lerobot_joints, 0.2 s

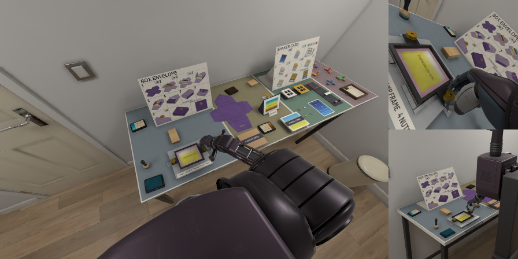R joints -18 42 -14 111 25 -44 13, 353 -234 39, 0 0 -100, 96 27 0, 19, tips 11 24 104, 21 56 106, 5 55 105, -8 36 47, -18 35 43. Torso joints 864. Base. Head -29 57. Camera 111 -37 712, 47 -26 -84, -48 -88 0
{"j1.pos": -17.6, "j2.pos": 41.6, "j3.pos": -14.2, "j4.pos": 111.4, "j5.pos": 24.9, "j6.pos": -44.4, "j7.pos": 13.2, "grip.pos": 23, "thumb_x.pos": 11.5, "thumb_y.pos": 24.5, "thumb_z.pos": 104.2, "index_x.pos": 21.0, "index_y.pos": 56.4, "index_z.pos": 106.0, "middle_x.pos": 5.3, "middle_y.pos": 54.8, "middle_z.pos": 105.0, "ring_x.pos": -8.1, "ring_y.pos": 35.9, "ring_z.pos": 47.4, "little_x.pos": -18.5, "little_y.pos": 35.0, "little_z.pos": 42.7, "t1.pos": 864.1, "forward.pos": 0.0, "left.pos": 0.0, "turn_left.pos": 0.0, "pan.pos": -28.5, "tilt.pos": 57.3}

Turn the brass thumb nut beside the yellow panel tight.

{"j1.pos": -17.6, "j2.pos": 41.5, "j3.pos": -14.2, "j4.pos": 111.5, "j5.pos": 24.7, "j6.pos": -44.6, "j7.pos": 13.3, "grip.pos": 28, "thumb_x.pos": 11.9, "thumb_y.pos": 21.4, "thumb_z.pos": 104.2, "index_x.pos": 21.1, "index_y.pos": 59.4, "index_z.pos": 106.0, "middle_x.pos": 5.3, "middle_y.pos": 57.8, "middle_z.pos": 105.1, "ring_x.pos": -8.2, "ring_y.pos": 35.6, "ring_z.pos": 47.7, "little_x.pos": -18.0, "little_y.pos": 35.2, "little_z.pos": 43.3, "t1.pos": 864.1, "forward.pos": -0.1, "left.pos": -0.1, "turn_left.pos": 0.0, "pan.pos": -28.5, "tilt.pos": 57.3}
